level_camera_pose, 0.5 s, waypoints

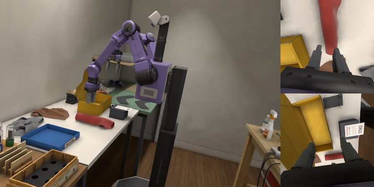R -177 229 1672, -3 100 1, 97 4 -22, 65. L -258 412 1393, 0 100 0, -49 0 -87, 31. Base. Camera 554, 4 22 98, 99 -17 0
R456557668497600501597504478065 L436603598500600500451500413031 B500500500

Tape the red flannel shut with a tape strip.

R460561669500600500597500477065
